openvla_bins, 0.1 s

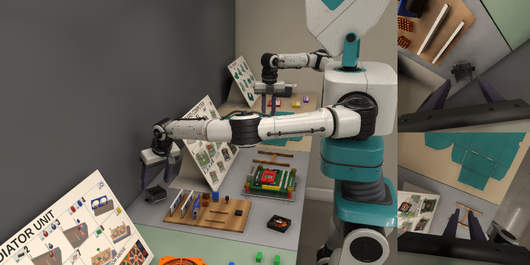R 312 -64 1691, 3 93 36, 100 0 -10, 26. L -158 182 1372, -19 74 64, -83 23 -51, 80. Base. Camera 722, -3 -93 -36

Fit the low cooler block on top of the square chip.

128 128 128 128 128 128 52 128 133 129 128 128 128 159 128 128 128
